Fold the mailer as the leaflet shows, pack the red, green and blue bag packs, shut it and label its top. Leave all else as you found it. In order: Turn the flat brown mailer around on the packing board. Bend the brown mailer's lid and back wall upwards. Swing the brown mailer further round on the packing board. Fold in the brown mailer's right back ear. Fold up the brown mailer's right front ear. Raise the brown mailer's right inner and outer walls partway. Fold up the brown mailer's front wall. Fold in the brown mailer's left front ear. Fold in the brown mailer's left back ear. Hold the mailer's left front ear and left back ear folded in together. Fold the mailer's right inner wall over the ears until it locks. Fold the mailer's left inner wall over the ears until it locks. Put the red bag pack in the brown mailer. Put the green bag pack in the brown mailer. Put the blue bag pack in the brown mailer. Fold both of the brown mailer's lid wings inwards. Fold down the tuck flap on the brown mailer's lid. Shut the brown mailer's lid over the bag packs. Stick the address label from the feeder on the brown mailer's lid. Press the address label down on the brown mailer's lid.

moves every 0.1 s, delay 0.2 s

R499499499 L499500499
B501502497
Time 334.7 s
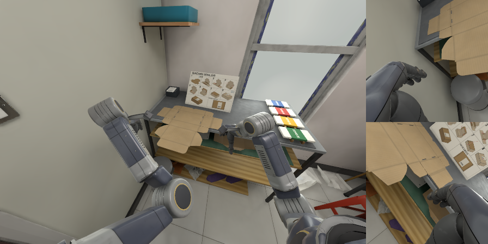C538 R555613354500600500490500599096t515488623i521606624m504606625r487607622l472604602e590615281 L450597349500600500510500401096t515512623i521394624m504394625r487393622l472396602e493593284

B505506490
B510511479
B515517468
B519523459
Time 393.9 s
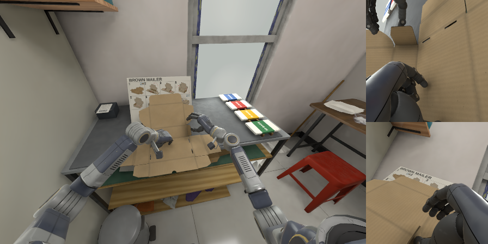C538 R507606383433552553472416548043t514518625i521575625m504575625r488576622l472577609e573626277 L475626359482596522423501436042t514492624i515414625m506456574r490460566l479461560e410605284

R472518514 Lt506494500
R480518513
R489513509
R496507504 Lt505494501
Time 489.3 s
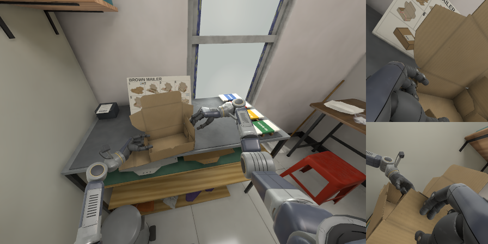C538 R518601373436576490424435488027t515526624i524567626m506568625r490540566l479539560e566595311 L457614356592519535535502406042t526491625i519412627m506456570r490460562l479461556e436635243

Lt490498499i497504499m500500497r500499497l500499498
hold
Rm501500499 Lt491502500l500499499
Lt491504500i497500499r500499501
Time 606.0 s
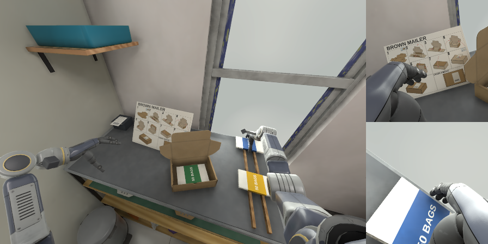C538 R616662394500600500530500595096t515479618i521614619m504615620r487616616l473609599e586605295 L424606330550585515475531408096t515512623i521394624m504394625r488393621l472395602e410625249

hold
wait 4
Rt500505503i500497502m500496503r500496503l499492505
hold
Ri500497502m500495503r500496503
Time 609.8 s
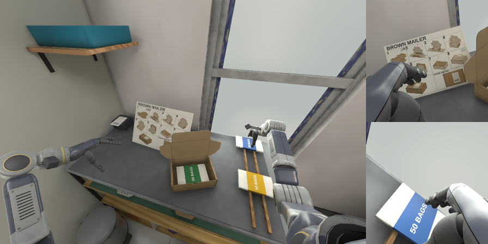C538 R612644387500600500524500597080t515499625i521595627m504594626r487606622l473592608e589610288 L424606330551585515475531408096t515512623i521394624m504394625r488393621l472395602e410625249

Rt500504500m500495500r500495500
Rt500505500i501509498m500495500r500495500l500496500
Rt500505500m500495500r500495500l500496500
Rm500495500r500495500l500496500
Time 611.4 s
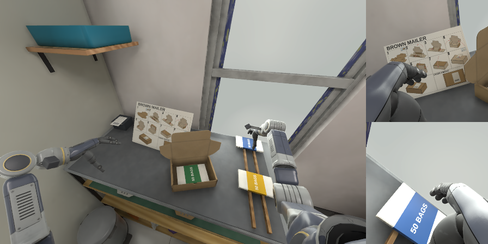C538 R612644387500600500524500597096t515479618i521615619m504615621r487616617l472612596e589610288 L424606330550585515475531408096t515512623i521394624m504394625r488393621l472395602e410625249

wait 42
R503506505500501500500
R507514512500503500500
R509522518500504500500
R510526520500505500500
R507523513
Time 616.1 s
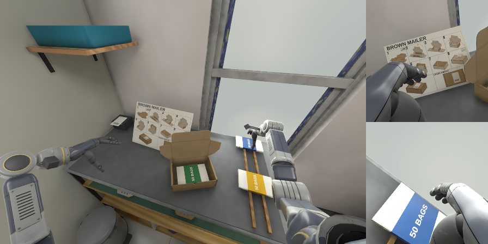C538 R615650392500600500528500596096t515479618i521614619m504615621r487616617l472612596e589607292 L424606330550585515475531408096t515512623i521394624m504394625r488393621l472395602e410625249

R502517503
R500514498
R500513498
R500510499
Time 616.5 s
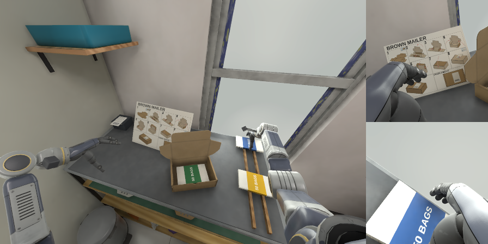C538 R617659395500600499530501595096t515479618i521614619m504615621r487616617l472612596e587603296 L424606330550585515475531408096t515512623i521394624m504394625r488393621l472395602e410625249

R499507499
R499503499
hold
hold
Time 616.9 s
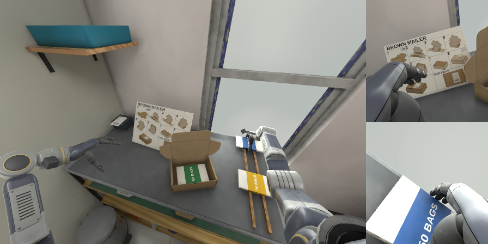C538 R617663396500600500530500595096t515479618i521614619m504615621r487616617l472612596e586603297 L424606330550585515475531408096t515512623i521394624m504394625r488393621l472395602e410625249

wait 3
Rt500504503i500496503m500495503r500494503l500494505
hold
Ri500495503m500494503r500494503
Rt500504502i500493503m500494502r500495502l500494504
Rt500504502i500498501m500495502r500496502
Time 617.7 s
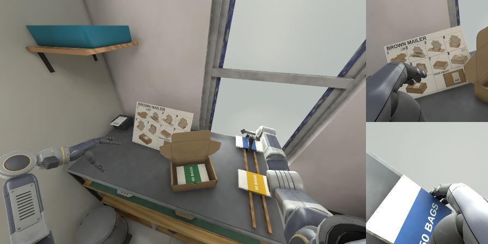C538 R617662396500600500530500595096t515482620i521612621m504611623r487610620l472607600e586604297 L424606330550585515475531408096t515512623i521394624m504394625r488393621l472395602e410625249

Rt500504502m500496501r500496501l500496502
Rt501500500m500496501r500494500l500497502
Rt500503500i500497501m500501500r500499500l500499500
Rt500508502i500495502m500499500r500498501
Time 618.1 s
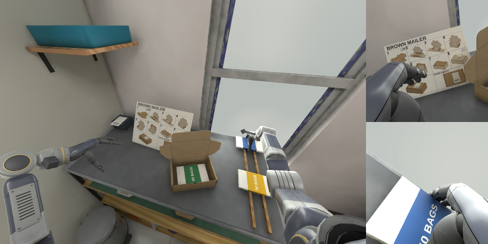C538 R617662396500600500530500595096t515485622i521609622m504606625r487606621l472601604e586603297 L424606330550585515475531408096t515512623i521394624m504394625r488393621l472395602e410625249

Rt499513503i500493502m500499500r500497501l500501500
Rm500497500r500497501
Rt500511503i500493502m500497501
Rr500497501
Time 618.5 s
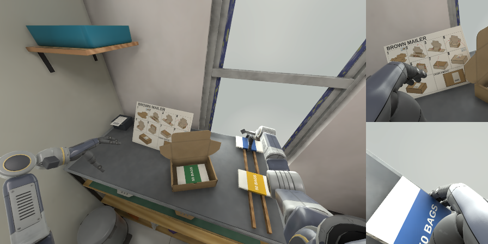C538 R617662396500600500530500595096t515488622i521607623m504606625r487605621l472602604e586604297 L424606330551585515475531408096t515512623i521394624m504394625r488393621l472395602e410625249

Rm500497501
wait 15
R500496498
R499491497
R499487497t499510502i500494502r501497501
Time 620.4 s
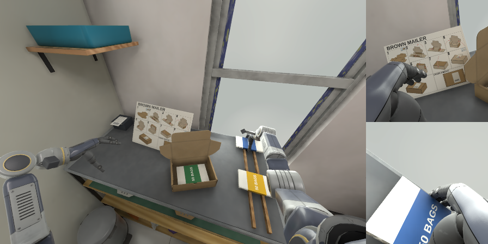C538 R617662396500600499530501595096t515487622i521607623m504606625r487605621l472601604e586604297 L424606330551585515475531408096t515512623i521394624m504394625r488393621l472395602e410625249

R499487498
R500491498
hold
R500498499
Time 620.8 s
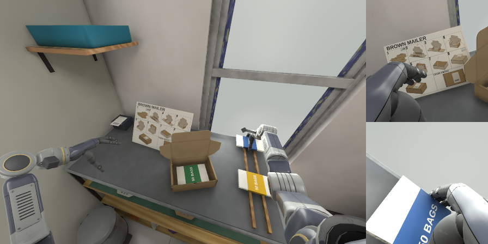C538 R616658395500600500530501595096t515488623i521608623m504606625r488606622l472601604e587605295 L424606330550585515475531408096t515512623i521394624m504394625r488393621l472395602e410625249

hold
Rt498508502i500492503m500496501
hold
hold
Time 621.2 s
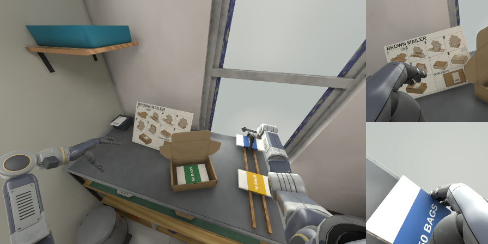C538 R617658395500600500530500595096t515488623i521608623m504606625r488606622l472601604e587605295 L424606330550585515475531408096t515512623i521394624m504394625r488393621l472395602e410625249

R499498499
Rt500511503i499494502m500498500r500498500
R500498499
hold
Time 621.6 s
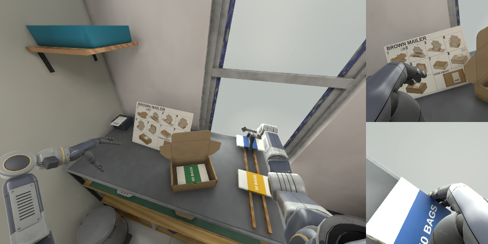C538 R616658395500600500530500595096t514486622i521607624m504605626r488604622l472601604e587605295 L424606330550585515475531408096t515512623i521394624m504394625r488393621l472395602e410625249

hold
hold
R498490494
R496481488
R493473481
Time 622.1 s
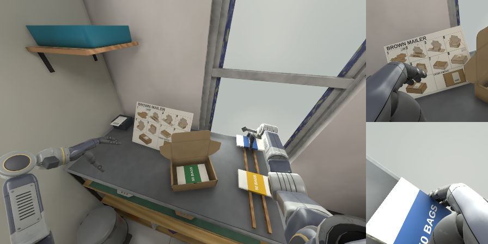C538 R616657395500600500530500595096t514486622i521607624m504605626r488605621l472601604e587605294 L424606330550585515475531408096t515512623i521394624m504394625r488393621l472395602e410625249

R490469475500498500500
R485474468500494500500t501511502r500497501
R480484463500491500500e501520473
R477491461499489500500
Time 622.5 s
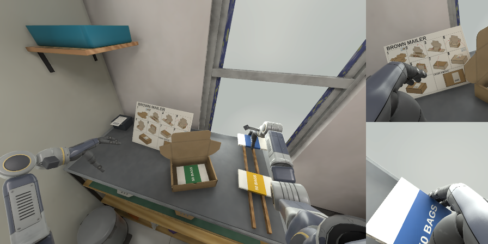C538 R613646386500600500528499596096t514486622i521607624m504605626r488605621l472601604e588613285 L424606330550585515475531408096t515512623i521394624m504394625r488393621l472395602e410625249

R477494461499488501500
R476496461499488501500
R475496461500488500500t498507501i500490503m501496500
R473496463500489500500
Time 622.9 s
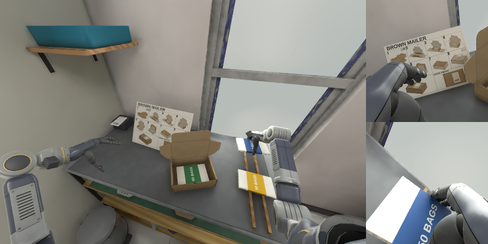C538 R604642370500600500513500599096t516489623i521609623m504606625r487606622l472601604e586622273 L424606330550585515475531408096t515512623i521394624m504394625r488393621l472395602e410625249

R470497465499490501500
R467498468499491501500
R465498471499492500500t497506501m500495501
R462498474499494500500
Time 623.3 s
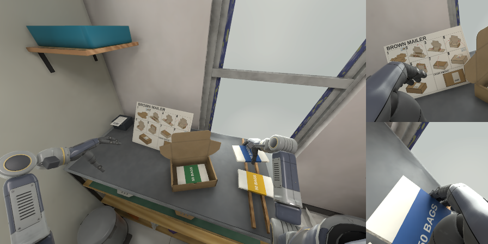C538 R591641355500600501497499600096t516489623i521608623m504606625r487606622l472601604e579629263 L424606330551585515475531408096t515512623i521394624m504394625r488393621l472395602e410625249

R460498478499496501500
R458499482499497501500
R457499485500498500500e486506489
R457500487
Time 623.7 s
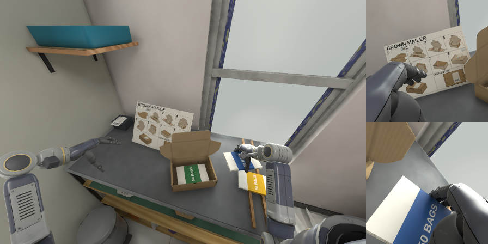C538 R575640345500600500490500599096t515488623i521608623m504606625r487605622l472601604e570634256 L424606330551585515475531408096t515512623i521394624m504394625r488393621l472395602e410625249

R458499489
R456499490
R456500491
R456501493
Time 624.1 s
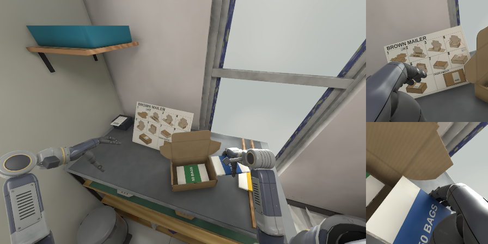C538 R556640340500600500489500599096t515488623i521608623m504606625r487605622l472601604e564635253 L424606330551585515475531408096t515512623i521394624m504394625r488393621l472395602e410625249

R456501495
R456502498
R457502500
R457503502
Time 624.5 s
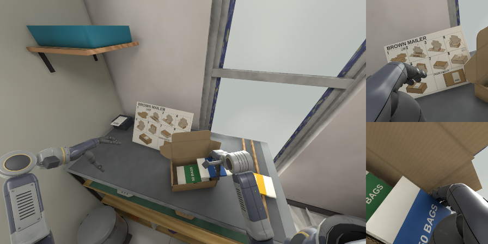C538 R534641338500600500489500599096t515488623i521608623m504606625r487605622l472601604e562635254 L424606330551585515475531408096t515512623i521394624m504394625r488393621l472395602e410625249

R458503503e505494527
R466502503
R476501502
R488500500
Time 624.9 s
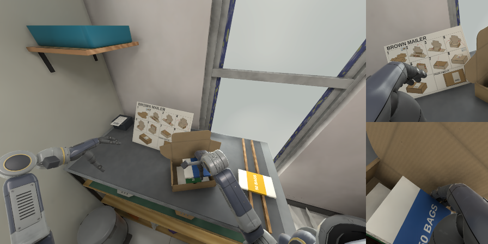C538 R517642339501600500488500599096t515488623i521608623m504606625r487605622l472601604e564633264 L424606330551585515475531408096t515512623i521394624m504394625r488393621l472395602e410625249

R497499499
hold
hold
hold
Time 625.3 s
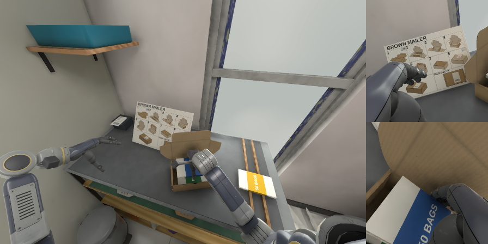C538 R513642339500600500488500599096t515488623i521608623m504606625r487605622l472601604e563633267 L424606330551585515475531408096t515512623i521394624m504394625r488393621l472395602e410625249

hold
R502500499
hold
R502500499t497507501i501493502r500496501
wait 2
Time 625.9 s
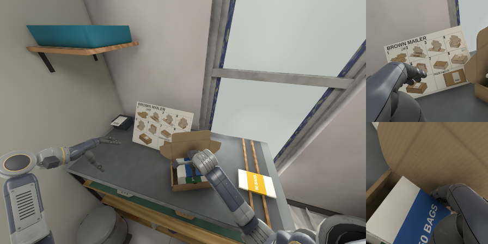C538 R513642339500600500488500599096t515488623i521608623m504606625r487605622l472601604e563633266 L424606330551585515475531408096t515512623i521394624m504394625r488393621l472395602e410625249

hold
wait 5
Rt499507502i500493503
hold
hold
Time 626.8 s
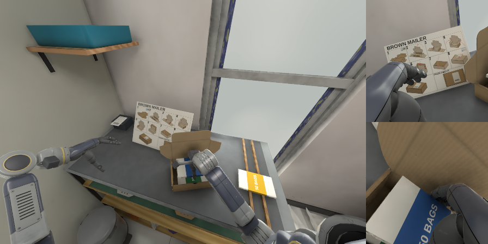C538 R513643339500600500488500599096t514488623i521607623m504606625r487605622l472601604e563633266 L424606330551585515475531408096t515512623i521394624m504394625r488393621l472395602e410625249

Rt500510502m500498500
Ri499495501r500499500
hold
hold
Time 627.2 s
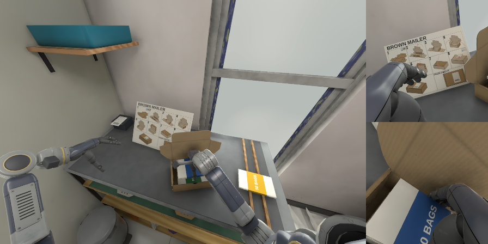C538 R513643339500600500488500599096t514486622i522607624m504604626r487604622l472601604e563633266 L424606330551585515475531408096t515512623i521394624m504394625r488393621l472395602e410625249

Rm500496501r500496501
Ri500502499m500493501r501493502
Ri500505498r501492502
hold
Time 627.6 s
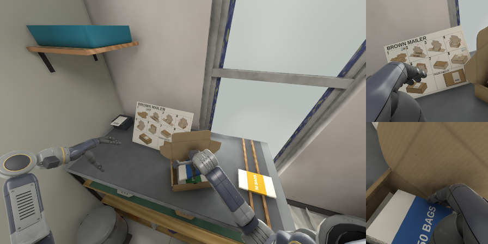C538 R513643339500600500488500599096t515490623i521599626m504607625r487606621l472601604e563633266 L424606330551585515475531408096t515512623i521394624m504394625r488393621l472395602e410625249

hold
hold
hold
hold
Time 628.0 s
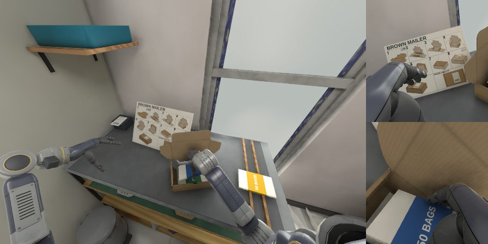C538 R513643339500600500488500599096t516490623i521600626m504607625r487606622l472601604e563633266 L424606330551585515475531408096t515512623i521394624m504394625r488393621l472395602e410625249

Rt496506501i500505498r502493502
hold
hold
Rr501494501
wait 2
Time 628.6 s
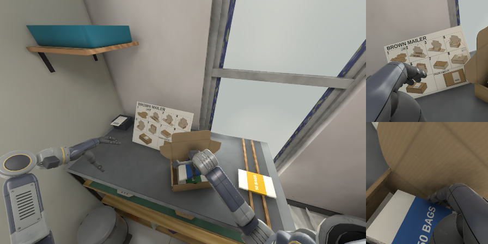C538 R513643339500600500488500599096t515489623i521601626m504606625r487605622l472601604e563633266 L424606330551585515475531408096t515512623i521394624m504394625r488393621l472395602e410625249

hold
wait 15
R500504500
R500510501
R501517500
